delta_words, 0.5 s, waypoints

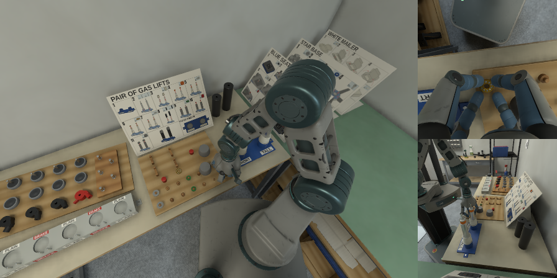R 72 760 318, -1 100 0, -90 -1 43, 29, tips 0 -22 158, 23 0 157, 0 26 159, -23 0 158. Base. Head 1 57. Camera 787, 0 84 55, 100 0 0

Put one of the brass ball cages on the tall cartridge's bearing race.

R right 2 down 1 near 1 tipaway 0 close 16t500508498i490500497m500488497r510500498 B500500500 E500500
